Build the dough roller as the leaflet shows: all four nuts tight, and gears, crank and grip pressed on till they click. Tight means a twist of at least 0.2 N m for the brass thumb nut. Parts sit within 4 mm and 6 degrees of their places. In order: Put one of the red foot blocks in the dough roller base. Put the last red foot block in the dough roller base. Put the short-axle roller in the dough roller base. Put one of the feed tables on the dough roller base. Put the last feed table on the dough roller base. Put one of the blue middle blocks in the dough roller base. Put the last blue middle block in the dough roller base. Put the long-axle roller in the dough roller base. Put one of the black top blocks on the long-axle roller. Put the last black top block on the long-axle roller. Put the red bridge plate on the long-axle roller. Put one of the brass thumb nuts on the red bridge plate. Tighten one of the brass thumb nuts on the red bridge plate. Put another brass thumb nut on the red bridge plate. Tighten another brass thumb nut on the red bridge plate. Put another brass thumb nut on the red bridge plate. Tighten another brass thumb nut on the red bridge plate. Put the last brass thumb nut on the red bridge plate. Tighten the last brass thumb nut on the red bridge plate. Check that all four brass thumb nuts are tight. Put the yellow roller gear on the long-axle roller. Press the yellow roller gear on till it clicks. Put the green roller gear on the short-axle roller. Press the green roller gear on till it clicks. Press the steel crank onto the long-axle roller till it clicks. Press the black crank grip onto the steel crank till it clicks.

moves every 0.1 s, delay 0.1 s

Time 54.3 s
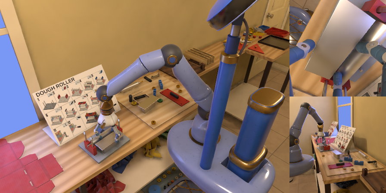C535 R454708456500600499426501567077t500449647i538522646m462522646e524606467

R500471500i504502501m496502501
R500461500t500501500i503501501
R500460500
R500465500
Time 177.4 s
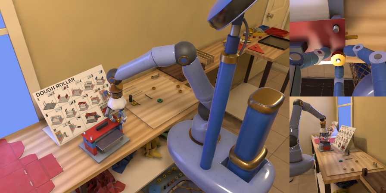C535 R464696472500600500597500524032t500476645i522509646m480514646e536599457

R499498500t500497501m499499500
R499496500t500498501i500501500
R500491500t500501501i500501500
R501485500t500503500
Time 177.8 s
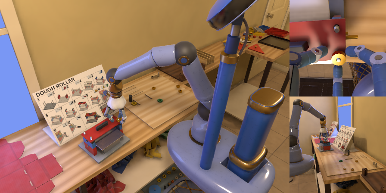C535 R464695472500600500597500524036t500472647i522512647m479513647e536598457

R501482500
R500483500
R500488500
hold
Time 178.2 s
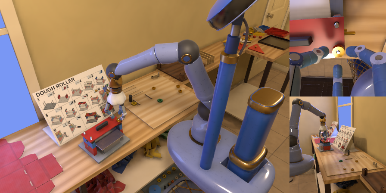C535 R464689472500600500597500524034t500474647i522512647m479512647e539597458

hold
hold
hold
R504502510500495500500t500498500i502502500m497501500
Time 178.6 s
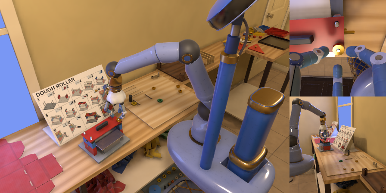C535 R464687472500600500597500524034t500474647i522512647m479512647e540597458

R509505522500488500500t500497500i503502500m497502500
R516507536500482500500
R520509545500477500500t500499500m499501500
R523510552500473500500
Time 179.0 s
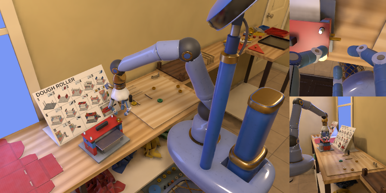C535 R468690484500600500590500543040t500472647i524514647m476514647e541596461

R524511555501471500500
R525511555501471500500
R524511555501471500500
R524511556501471500500e494504518
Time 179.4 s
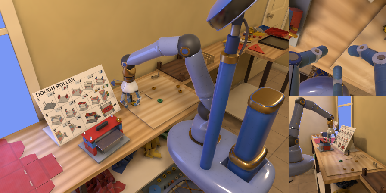C535 R478695507500600500565501576040t500472647i525514647m476514647e542596469

R524511555501471499500
R524510555501471499500
R525511556501471500500
R525511555501470500500
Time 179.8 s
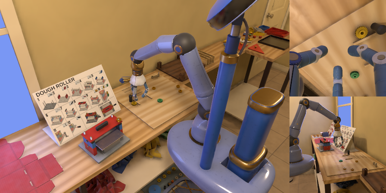C535 R488700531500600500527500596040t500472647i525514647m476514647e539598478

R525511556501470500500
R524511556501471500500
R524511555501471500500
R524511555501470500500
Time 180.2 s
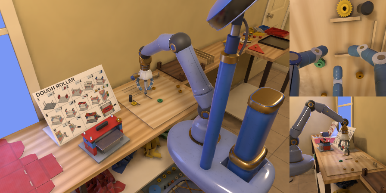C535 R498704555500600500484500599040t500472647i525514647m476514647e537603492

R524511554501471500500
R523511552501473500500
R521509547501476500500
R515507535501482500500
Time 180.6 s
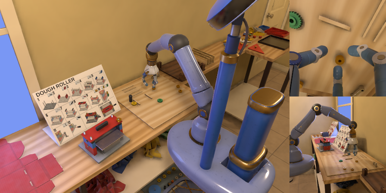C535 R508709578500600499445501584040t500472647i525514647m476514647e538611509

R510504523501487500500
R505502512
R502501503501498500500
hold
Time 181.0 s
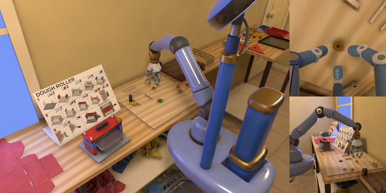C535 R512711587500600500433500574040t500472647i525514647m476514647e540616517

hold
R499507500
R499516499
R499520499
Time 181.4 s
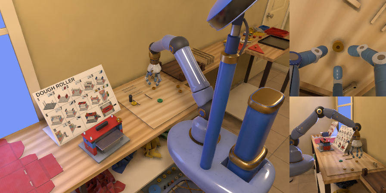C535 R512713586500600500433500574040t500472647i525514647m476514647e540616517

R499519500
R500517500
R500513500
R500507499
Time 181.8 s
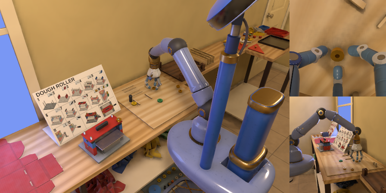C535 R512721586500600500433500574040t500472647i525514647m476514647e539619519

hold
R500500500
Rt500503500i497498500m502498500
Rt500509500i493496500m507496500
Rt500512500i489494500m510494500
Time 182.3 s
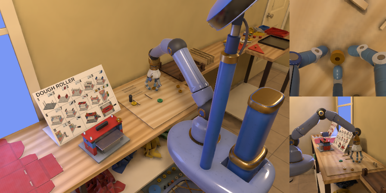C535 R512722586500600500433500574039t500472647i524514647m476514647e538620520

Rt500507500i494497500m506497500
Rt500505498i494496497m506497497
Rt500507496i491494495m510495495
R500498500t500509496i489493494m511493494
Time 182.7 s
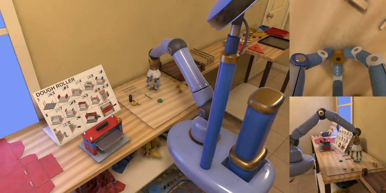C535 R512722586500600500433500574022t500482647i517510647m483510647e538620520

R500489500i489494495
R500478500
R500470500m510495496
R500467500
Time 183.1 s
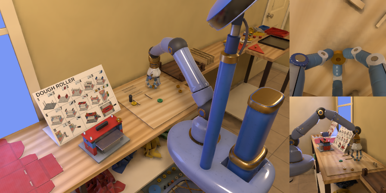C535 R511718586500600500433500574020t500483646i516509646m484509646e539618519

R500469500
R500473500
R500484500
hold
